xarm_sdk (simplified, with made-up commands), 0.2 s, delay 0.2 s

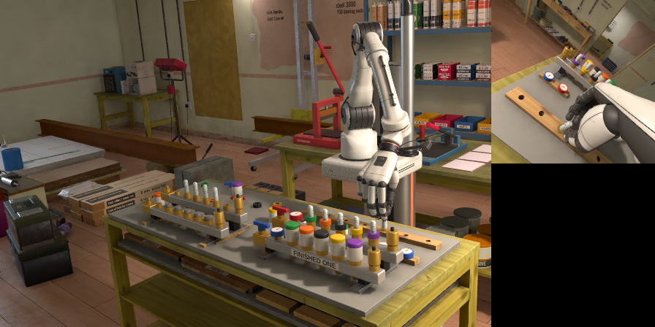R 487 381 90, -1 -1 -100, 100 8 -1, 20, tips 21 45 177, 33 87 178, 9 87 178, -14 57 94, -30 55 85. Base. Camera 1916 1269 742, -66 -70 -27, -71 70 -8
arm.set_servo_cartesian([487.3, 380.9, 90.4, -179.5, 0.6, 94.8])
arm.set_gripper_position(126)
arm.move_thumb(20.9, 45.4, 176.9)
arm.move_index(33.3, 86.7, 177.8)
arm.move_middle(9.3, 87.2, 177.7)
arm.move_ring(-14.0, 56.9, 93.8)
arm.move_little(-30.0, 55.1, 85.0)
base.move(0.0, 0.0, 0.0)

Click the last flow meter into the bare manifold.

arm.set_servo_cartesian([487.0, 381.4, 79.6, -179.6, 0.5, 94.8])
arm.set_gripper_position(86)
arm.move_thumb(20.9, 50.4, 176.9)
arm.move_index(33.3, 83.7, 177.8)
arm.move_middle(9.3, 83.2, 177.7)
arm.move_ring(-14.1, 57.0, 93.5)
arm.move_little(-29.6, 55.1, 85.0)
